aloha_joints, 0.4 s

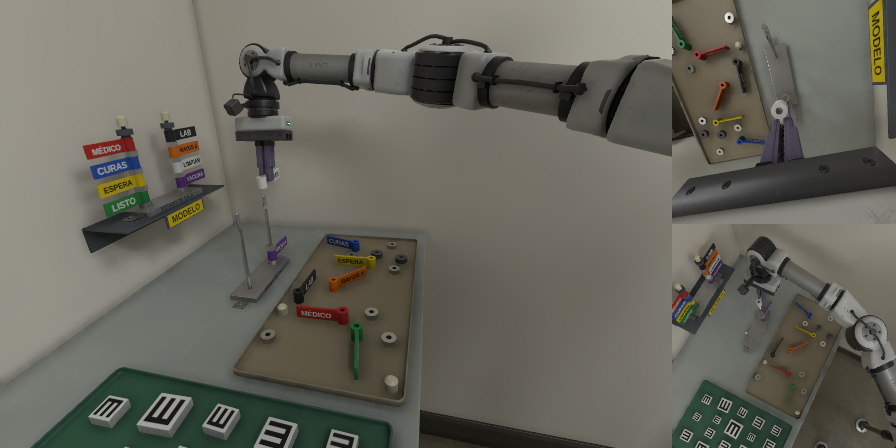R joints 11 99 -90 41 -74 98 -94, 899 151 216, -11 14 -98, 81 59 -1, 4. Torso joints 657. Camera 256 467 381, 73 -57 -38, -63 -78 -5
[0.185, 1.723, -1.577, 0.710, -1.290, 1.702, -1.647, 0.03, 0.657]

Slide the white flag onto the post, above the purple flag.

[0.193, 1.708, -1.584, 0.727, -1.299, 1.681, -1.641, 0.00, 0.657]
